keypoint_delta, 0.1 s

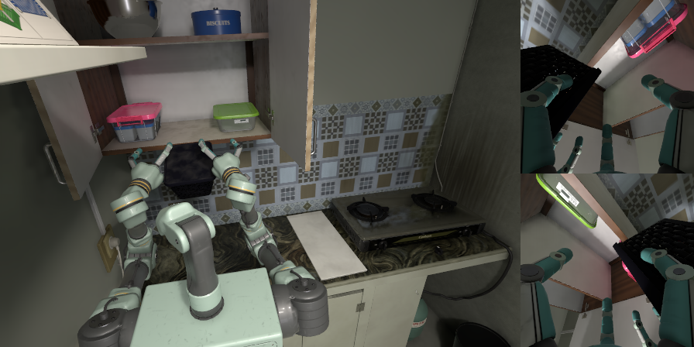R -167 325 884, -41 -22 89, -89 32 -33, 110, tips 0 -63 146, 54 31 147, -54 32 146. L -359 325 845, 4 -22 97, -94 -33 -3, 110, tips 0 63 147, 55 -32 147, -54 -31 146. Base. Camera 1864, -2 43 90, 100 4 0

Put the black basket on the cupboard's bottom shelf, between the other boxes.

R499435494500496500493496494t500500500i496512499m500500500 L504436495498495500508494497t500501499i495488499m500500500
